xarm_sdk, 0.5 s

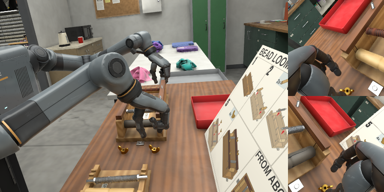R 621 -155 64, -6 3 -100, 92 38 -4, 21, tips 17 20 123, 26 70 125, 6 44 75, -13 40 67. L 624 324 64, -6 1 -100, -91 40 6, 19, tips 16 -22 123, 26 -71 125, 6 -44 75, -13 -40 67. Camera 686 -702 370, -14 93 -34, 99 11 -10
right.set_servo_cartesian([620.5, -155.2, 63.8, -177.5, -2.7, 112.3])
right.set_gripper_position(185)
right.move_thumb(16.7, 19.6, 123.4)
right.move_index(25.6, 70.2, 124.9)
right.move_middle(5.6, 43.8, 74.8)
right.move_ring(-13.1, 40.3, 66.6)
left.set_servo_cartesian([624.5, 324.0, 64.3, 176.5, -0.9, -113.7])
left.set_gripper_position(167)
left.move_thumb(16.4, -21.9, 123.1)
left.move_index(25.7, -70.6, 124.7)
left.move_middle(5.6, -44.0, 74.5)
left.move_ring(-13.1, -40.4, 66.7)

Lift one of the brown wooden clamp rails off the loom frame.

right.set_servo_cartesian([555.6, -94.0, 121.0, -168.0, -0.9, 97.2])
right.set_gripper_position(163)
right.move_thumb(16.8, 22.7, 123.1)
right.move_index(25.2, 70.4, 124.8)
right.move_middle(5.6, 43.9, 74.2)
right.move_ring(-13.2, 40.3, 66.2)
left.set_servo_cartesian([558.7, 265.6, 119.9, 168.0, -0.9, -98.4])
left.set_gripper_position(168)
left.move_thumb(16.7, -21.8, 123.3)
left.move_index(26.2, -71.3, 124.7)
left.move_middle(5.6, -44.0, 75.1)
left.move_ring(-13.1, -40.4, 67.1)
